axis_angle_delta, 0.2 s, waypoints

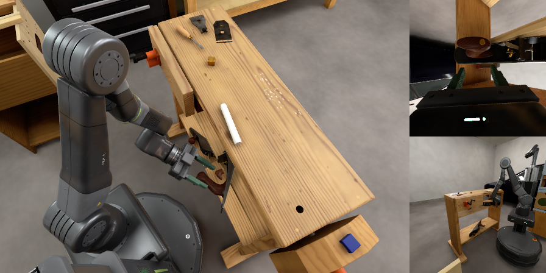R -27 -364 699, -81 -41 -43, 48 -87 -7, 60. Camera -224 -199 1456, 37 -29 -88, -63 -78 -1

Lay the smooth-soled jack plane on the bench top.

position: 0.0 -0.7 0.6; rotation: 0.10 0.20 0.97 18.0
